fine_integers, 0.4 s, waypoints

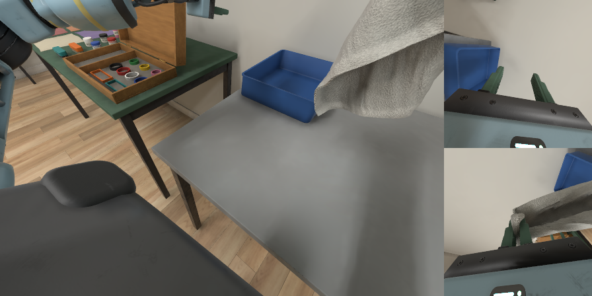R 583 -21 603, 90 38 -22, -20 -8 -98, 8. L 705 373 328, 97 0 -25, 25 0 97, 59. Base. Head 34 49. Camera 210 44 400, 54 37 -75, 57 -82 0
58342,-2140,60341,-15557,10331,-8278,848,70459,37328,32836,13922,13947,10802,5887,0,0,0,6021,8516

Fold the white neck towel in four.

58659,-3463,62468,-15225,10700,-8699,438,70434,37322,32821,13920,13936,10807,5887,8,0,0,6016,8517
